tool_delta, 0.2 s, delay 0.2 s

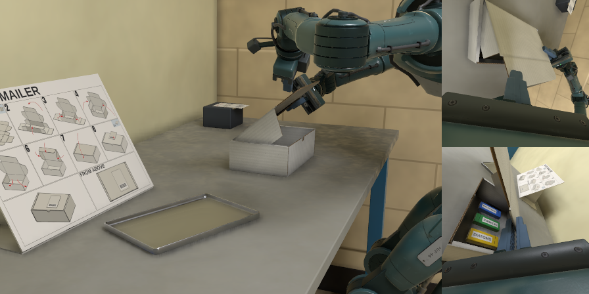R 197 269 1600, -63 23 -75, -57 -79 24, 6. L 166 184 1381, 6 74 67, 36 -64 68, 0. Base. Camera 416, 0 24 97, 100 0 0

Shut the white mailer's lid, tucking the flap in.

R500500500499500500494 L482587558522517505500 B500500500
